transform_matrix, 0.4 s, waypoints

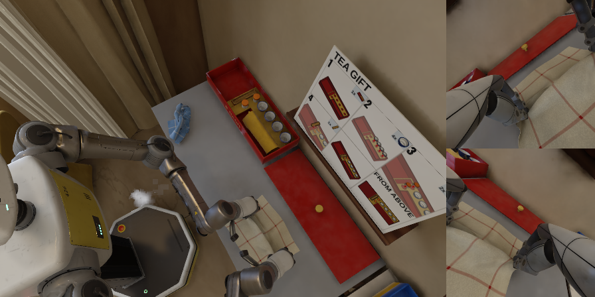R 579 -380 51, 0 0 -100, 100 1 0, 0, tips 17 43 135, 23 53 135, 6 54 135, -12 52 132. L 575 -184 16, -2 0 -100, -100 0 2, 0, tips 17 -44 135, 25 -52 135, 6 -51 136, -11 -51 131. Base. Camera 448 -347 1169, 14 37 -92, 88 -48 -6
right matrix: -0.008 1.000 0.000 0.579 1.000 0.008 0.002 -0.380 0.002 0.000 -1.000 0.051; gripper: 0.000; thumb: 0.017 0.043 0.135; index: 0.023 0.053 0.135; middle: 0.006 0.054 0.135; ring: -0.012 0.052 0.132
left matrix: 0.002 -1.000 -0.016 0.575 -1.000 -0.002 0.003 -0.184 -0.003 0.016 -1.000 0.016; gripper: 0.000; thumb: 0.017 -0.044 0.135; index: 0.025 -0.052 0.135; middle: 0.006 -0.051 0.136; ring: -0.011 -0.051 0.131
base: 0.000 0.000 0.000

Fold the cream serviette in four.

right matrix: -0.008 1.000 -0.001 0.579 1.000 0.008 0.002 -0.381 0.002 -0.001 -1.000 0.051; thumb: 0.020 0.066 0.126; index: 0.021 0.039 0.129; middle: 0.006 0.049 0.132
left matrix: 0.003 -1.000 -0.017 0.574 -1.000 -0.003 0.004 -0.184 -0.004 0.017 -1.000 0.016; thumb: 0.019 -0.056 0.131; index: 0.024 -0.046 0.132; middle: 0.006 -0.048 0.133
